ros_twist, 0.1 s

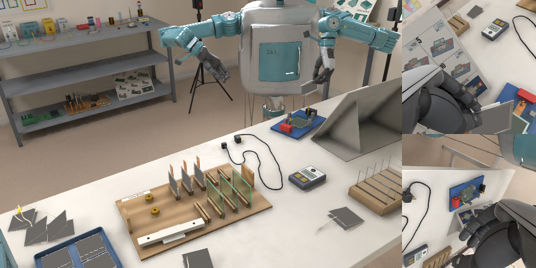R 493 -281 271, 80 42 -43, -59 70 -41, 22, tips 15 29 125, 24 65 125, 6 66 125. L 421 106 219, -20 -34 -92, -87 -36 33, 0, tips 15 -39 124, 24 -52 126, 6 -52 125. Base. Camera 1820 -260 785, -86 -7 -50, -5 100 -6

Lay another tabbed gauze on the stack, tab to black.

right_twist: {linear: {x: 0.000, y: 0.000, z: 0.000}, angular: {x: 0.00, y: 0.00, z: 0.00}}
right_gripper: {position: 0.022}
right_thumb: {thumb_x: 0.000, thumb_y: 0.000, thumb_z: 0.000}
right_index: {index_x: 0.000, index_y: 0.000, index_z: 0.000}
right_middle: {middle_x: 0.000, middle_y: 0.000, middle_z: 0.000}
left_twist: {linear: {x: -0.012, y: -0.011, z: -0.067}, angular: {x: -0.30, y: 0.42, z: 0.49}}
left_gripper: {position: 0.000}
left_thumb: {thumb_x: 0.000, thumb_y: 0.000, thumb_z: 0.000}
left_index: {index_x: 0.000, index_y: 0.000, index_z: 0.000}
left_middle: {middle_x: 0.000, middle_y: 0.000, middle_z: 0.000}
cmd_vel: {linear: {x: 0.000, y: 0.000}, angular: {z: 0.00}}
